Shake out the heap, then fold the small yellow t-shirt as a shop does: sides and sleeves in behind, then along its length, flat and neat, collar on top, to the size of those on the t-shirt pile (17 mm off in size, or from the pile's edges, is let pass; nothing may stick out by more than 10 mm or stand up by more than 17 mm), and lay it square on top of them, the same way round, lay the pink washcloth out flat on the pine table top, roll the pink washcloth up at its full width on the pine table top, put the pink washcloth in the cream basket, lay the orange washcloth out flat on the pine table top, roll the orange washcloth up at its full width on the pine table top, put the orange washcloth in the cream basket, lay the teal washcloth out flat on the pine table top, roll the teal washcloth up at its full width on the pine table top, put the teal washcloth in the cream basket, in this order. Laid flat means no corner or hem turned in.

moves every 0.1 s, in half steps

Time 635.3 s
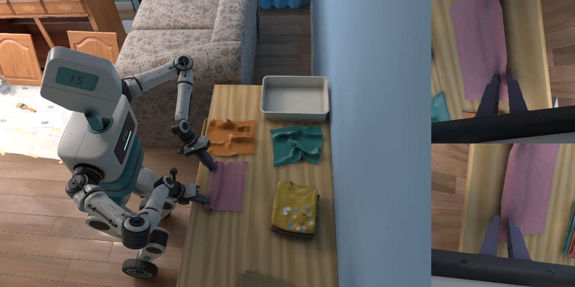C553 R449872451552584516586449488015e406777375 L456872492546584471415551511015e429790583

L500502500501500502500
hold
R502502499500500503504
L501502502500500500504
R501500502500500500500
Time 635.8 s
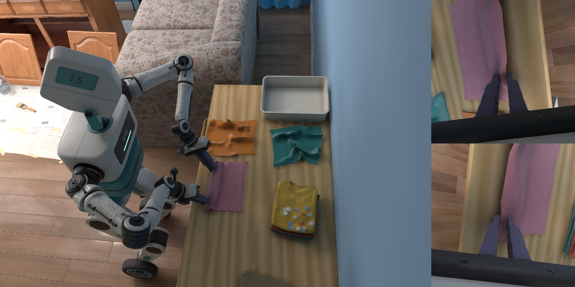C553 R449872451551585516586450488015e406777376 L456872492546584471414551511015e429790583

R501500502500500500497 L500502500
R500500500500500500500
R502500499500500500496 L500502500501500502496
R500502500500500500496 L500502500501500502496
R501504502
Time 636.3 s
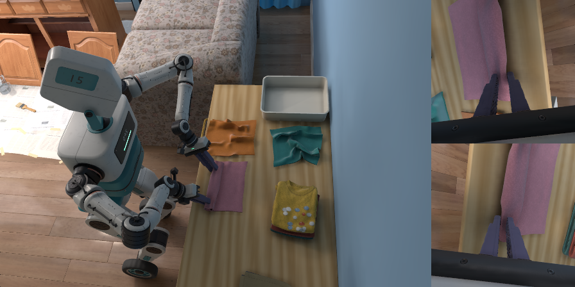C553 R449872451551584516586450488013e406777376 L456872492545584471414550511019e429790583

R501504502500500500497 L500504500
hold
R502502499500500500497 L500504500500500500496
hold
R500502500500500500497
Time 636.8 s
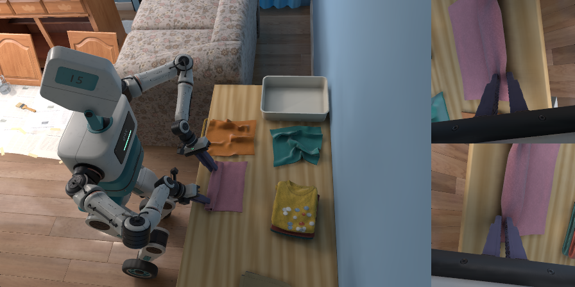C553 R449872451551584516586450489009e407777376 L456872492546584471414550511016e429790582

L500504500501500502500
L500504500501500502496
hold
L501504502501500502497
hold
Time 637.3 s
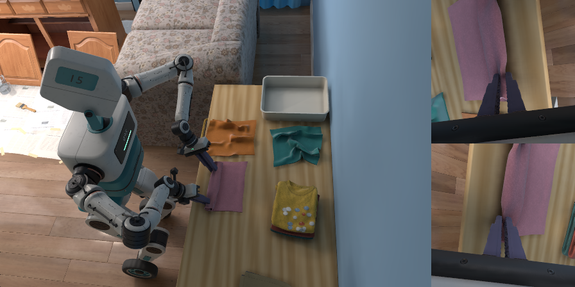C553 R449872451552584516586450489007e407777376 L456872492545584471414550512012e429790582

L500504503500498500497
hold
L501504502501500502497
hold
hold
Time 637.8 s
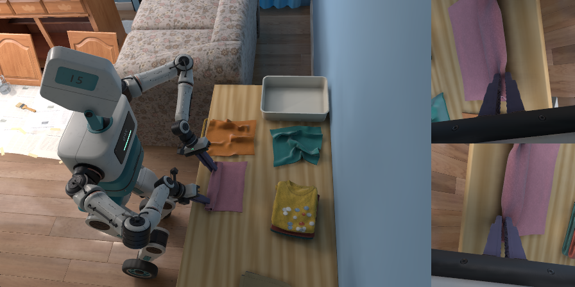C553 R449872451552584516586450489007e407777376 L456872492545584471414550512010e429790582

R497500500500500507500 L496502505500498507500
R492498499500502514500 L490500507502498516500
R488494501502502520500 L486496508502498523500
R486492500503500528500e492476496 L485494506504498529500
R490490500503500532500e492482496 L488492504506500533497
